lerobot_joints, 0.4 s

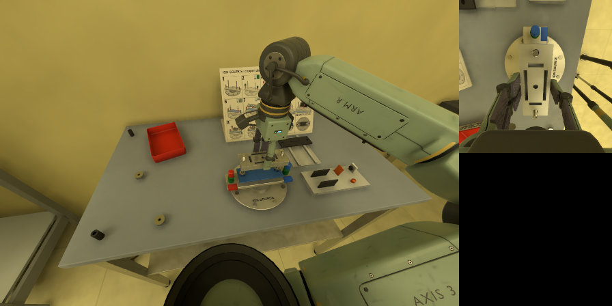R joints 82 108 -61 122 -58 103 -52, 554 -86 996, -1 0 -100, -98 -20 1, 52. Torso joints 597. Base. Head 2 45. Camera 238 2 1329, 70 2 -71, 3 -100 0
{"j1.pos": 81.8, "j2.pos": 108.4, "j3.pos": -61.1, "j4.pos": 122.4, "j5.pos": -58.0, "j6.pos": 102.9, "j7.pos": -52.4, "grip.pos": 43, "t1.pos": 597.2, "forward.pos": 0.0, "left.pos": 0.0, "turn_left.pos": 0.0, "pan.pos": 1.8, "tilt.pos": 45.4}

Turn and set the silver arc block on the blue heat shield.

{"j1.pos": 82.4, "j2.pos": 106.4, "j3.pos": -64.4, "j4.pos": 125.6, "j5.pos": -60.9, "j6.pos": 100.2, "j7.pos": -51.7, "grip.pos": 37, "t1.pos": 597.7, "forward.pos": -0.1, "left.pos": -0.1, "turn_left.pos": 0.0, "pan.pos": 1.8, "tilt.pos": 45.4}
